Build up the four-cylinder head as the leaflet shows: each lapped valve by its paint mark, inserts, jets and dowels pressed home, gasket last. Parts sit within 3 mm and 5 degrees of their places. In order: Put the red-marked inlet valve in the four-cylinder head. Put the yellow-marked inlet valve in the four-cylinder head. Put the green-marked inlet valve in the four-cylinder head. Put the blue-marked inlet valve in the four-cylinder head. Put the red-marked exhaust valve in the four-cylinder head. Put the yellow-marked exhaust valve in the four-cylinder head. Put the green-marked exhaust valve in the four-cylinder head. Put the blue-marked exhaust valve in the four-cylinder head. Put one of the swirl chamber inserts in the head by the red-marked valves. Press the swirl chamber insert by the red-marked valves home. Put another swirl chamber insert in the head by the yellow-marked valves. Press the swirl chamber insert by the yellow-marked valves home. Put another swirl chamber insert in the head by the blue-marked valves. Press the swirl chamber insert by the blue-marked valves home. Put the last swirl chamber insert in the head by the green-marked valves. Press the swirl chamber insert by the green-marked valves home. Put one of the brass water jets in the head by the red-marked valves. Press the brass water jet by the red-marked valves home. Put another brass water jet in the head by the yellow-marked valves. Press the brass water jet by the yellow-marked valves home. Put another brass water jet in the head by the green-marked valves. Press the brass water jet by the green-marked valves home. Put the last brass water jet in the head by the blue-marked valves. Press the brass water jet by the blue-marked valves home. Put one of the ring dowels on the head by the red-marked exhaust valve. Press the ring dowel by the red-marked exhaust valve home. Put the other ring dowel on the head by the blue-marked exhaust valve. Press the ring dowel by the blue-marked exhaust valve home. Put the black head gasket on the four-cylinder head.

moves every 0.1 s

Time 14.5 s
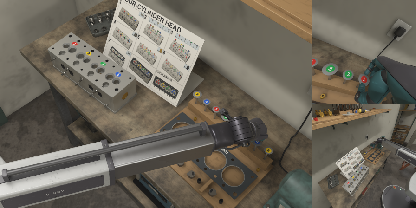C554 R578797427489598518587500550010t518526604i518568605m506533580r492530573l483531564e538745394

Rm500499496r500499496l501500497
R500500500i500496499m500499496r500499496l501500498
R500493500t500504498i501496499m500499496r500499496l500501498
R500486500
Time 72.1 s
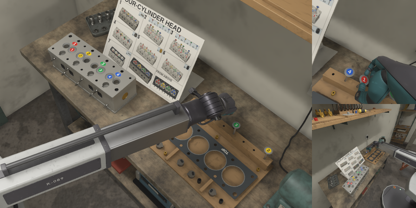C554 R554797453486598516577500564008t518528604i518565604m506535584r491531576l482532568e520745413

Rt500504499m501498496r500499496l502499496
Ri500496499m501498496r500499496l501499496
Rt500504498i500496499m500499496r500499496
Rm500499496r500499496l501500497
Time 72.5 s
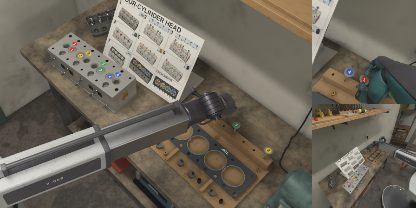C554 R554796453487598516577500564005t518529604i518564604m507533579r492530572l483530563e520745413

R500500499
R500494499m500500496r500499496l501501498
R501486499
R501480500m500500497r500500496l500501499
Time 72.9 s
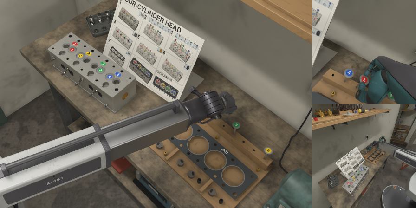C554 R554794453487598516577500564004t518529605i518564605m507533575r492529569l484531560e520743413

R500478500t500501498i501497498m500500499
R499479500i501496498m500500501r500501498l500500501
R498479500t500502498
R488482500t500503498i501495498m500501500r500500498
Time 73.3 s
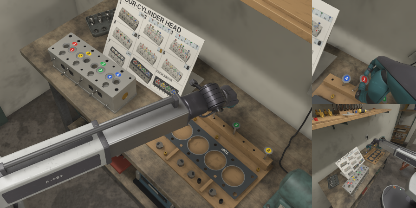C554 R554785453487598516577500564004t518529604i518564605m507532574r492529567l483531559e519735413

R475483501m500500499
R461484504500499500500l501500500
R451486508m500500499
R448487512
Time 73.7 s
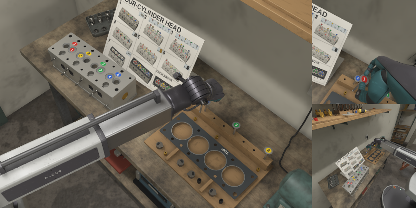C554 R541779454487598516576500565004t518530604i519565605m507533574r492529567l483531559e504729413

R448489514501499500500
R448491517
R449492519
R450492521500498501500
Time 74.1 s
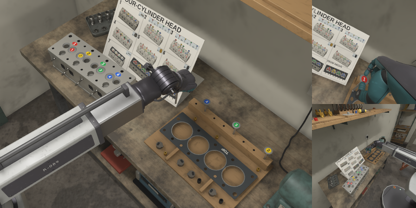C554 R515774462487598517576499565004t518530604i519565605m507533573r492529566l483531559e483726418

R451493522
R452494524501499500500
R452494526501499500500
R452495527
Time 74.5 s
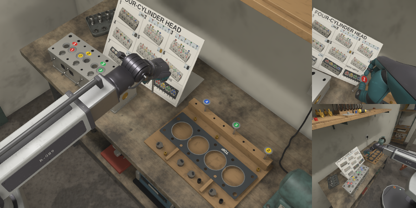C554 R494771473488598517575498566004t518530604i519565605m507533573r492529566l483531559e464724425

R453496528501499501500
R454496529
R455496530501498501500
R455496530501498500500t499502499r499500498
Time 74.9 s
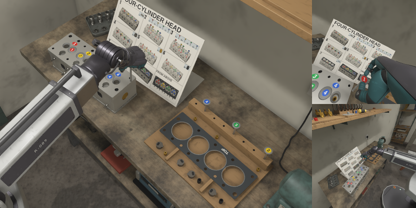C554 R474769485487598517574498567004t518530604i519565605m507533573r492529566l483531559e448723435

R455497531
R456497532501499500500
R457498532
R456499532501499501500
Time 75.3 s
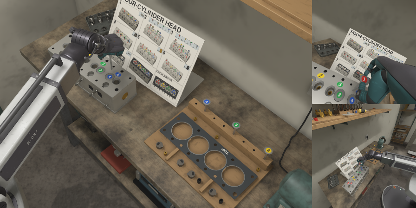C554 R456768497488598518573497568004t518530604i519565605m507533573r492529566l483531559e432722446

R456499533501499501500
R457499533501498500500
R457500533
R457500533
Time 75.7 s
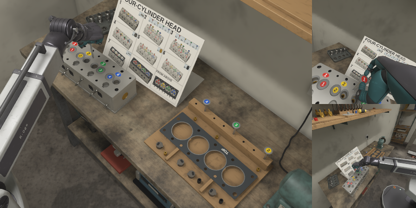C554 R435768514488598518572496569004t518530605i519565605m507533573r492529566l483531559e417722458

R457500533501499501500
R457502532
R458503530
R464504525501499500500
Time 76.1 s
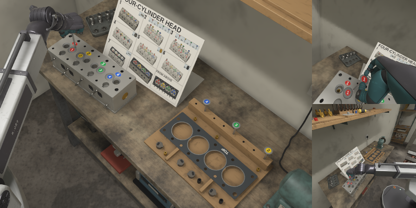C554 R418769526487597518571496570004t518530605i519565605m507533573r492529566l483531559e401723471

R472504519
R483505511
R493504505t499501499
R499502501m500500501l501500502
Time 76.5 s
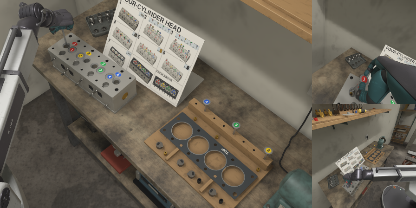C554 R407771533488597519571495570004t518530605i519565605m507533573r492529566l483531559e394725476

R501500500t499500499i500496498m500500502r500501500l501500503
Rt500500499m500500503r500501502l501500504
Rm500501503
Rm500501503r500500501l500501503
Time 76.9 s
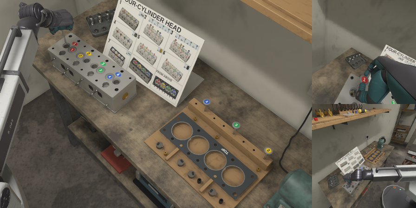C554 R406771534488597519571495570005t517529604i518564605m507533576r492530569l483530561e394725477

hold
hold
R502499499
hold
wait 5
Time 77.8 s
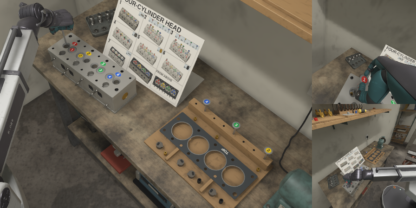C554 R407771533487597519571495570005t517529604i518564605m507534577r492530570l482531562e394725476

R501506501498500499500
R501513502495500498500
R501516501496500498500
R501515500
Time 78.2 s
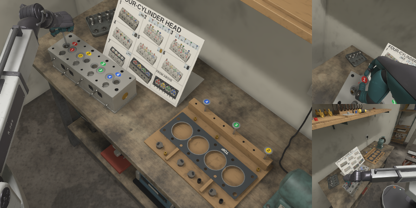C554 R407775534489598515571497571005t517529604i518564605m507534577r492530570l482531562e393728479

R501512499
R501507500
R502503500
hold
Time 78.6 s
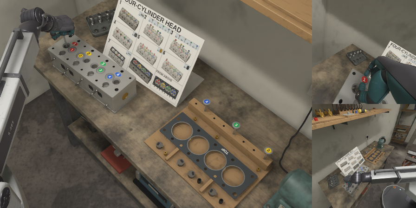C554 R406780534490598514571497571005t517529604i518564605m507534577r492530570l482531562e393731479

hold
hold
R501508499
R501516499
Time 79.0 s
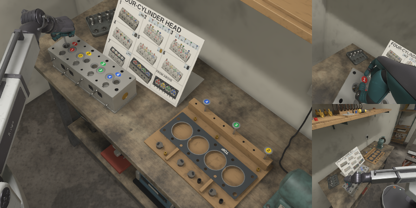C554 R406782534490598514571497571005t517529604i518564605m507534577r492530570l482531562e393732479

R502523500
R502525500
R502524499
R501519499
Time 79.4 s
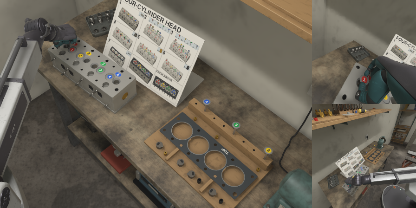C554 R407792534490598514571497571005t518529604i518564605m507534577r492530570l482531562e393741479

R501513499
R502507500
hold
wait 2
R501500500i500498499r499500500
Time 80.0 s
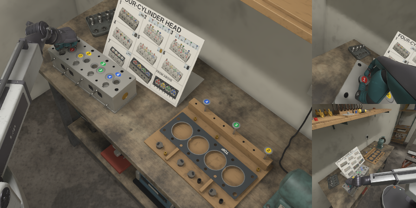C554 R407795534490598514571497571005t518529604i518564605m507534577r492530570l482531562e393744479

R501501500t499500500i500501500r500500499l500500499
R502500499t500499500r501500500l500500499
R502499499i500501500r501500500l501500500
R501498500t500498500i500501500l500500501
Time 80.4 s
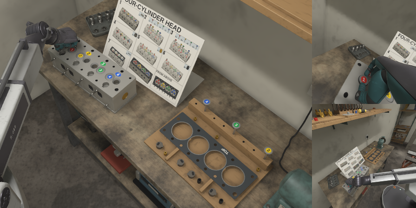C554 R407795534490598515571497571007t518528604i518565605m507534577r493530570l483531562e393744479

R501497500t500498500i500502500r499500500
R504493498t499495500i499505500
R509490494t499494501i499509501m500501503r499501503l500501502
R520490487r500500505
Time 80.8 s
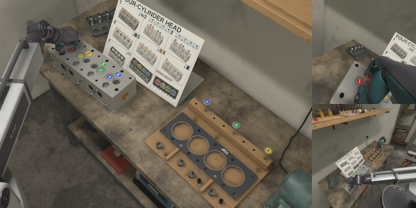C554 R409792532490598515571497571016t517522605i517572605m507534579r492530572l482532563e395742478

R532492480500501500500t500498500m500501503r500500505l501500506
R541494474500502501500m499502506r500501505l500500506
R546496471m499502506l500501505
R548497469500502500500
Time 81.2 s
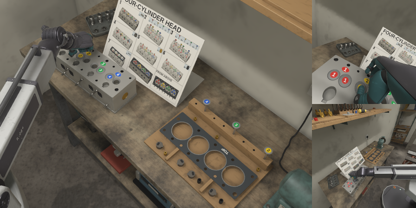C554 R426790521489598515572497569019t517521605i517575606m506536585r492531578l482532569e408740468

R548497469l500501502
R549497469499502500500m500500501
R549497469499502500500l500500501
R548498469500502500500
